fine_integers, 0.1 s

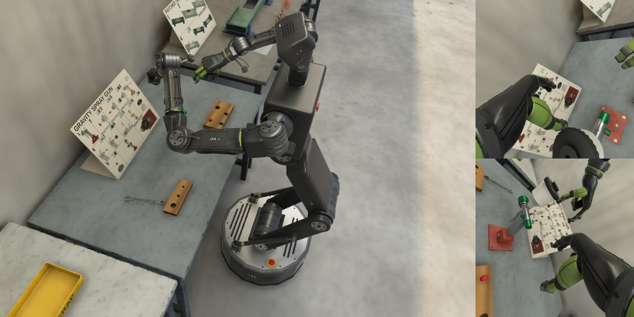R 451 -212 1022, 44 -1 -90, 58 76 28, 83, tips 15 -3 124, 23 96 126, 6 96 125, -10 40 66, -21 39 60. L 565 -25 1074, 3 3 -100, -82 57 -1, 80, tips 15 -4 126, 24 -99 126, 6 -99 125, -10 -41 66, -21 -39 59. Base. Camera -47 1006 2042, 16 -62 -77, -95 -31 6
45110,-21245,102234,9308,25389,2078,8331,1480,-264,12438,2347,9563,12559,614,9572,12535,-953,4045,6592,-2116,3882,5985,56545,-2542,107393,-14394,27430,217,7979,1457,-397,12568,2378,-9853,12589,621,-9899,12533,-1034,-4058,6555,-2126,-3910,5938,0,0,0

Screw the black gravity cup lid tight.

45046,-21228,102274,9301,25382,2056,8312,1474,-253,12440,2344,9584,12555,598,9517,12540,-955,4050,6594,-2097,3880,5995,54064,-4010,107196,-14355,27453,183,8892,2105,578,12464,2382,-9848,12591,619,-9917,12532,-1040,-4072,6483,-2088,-3913,5947,-23,1,2
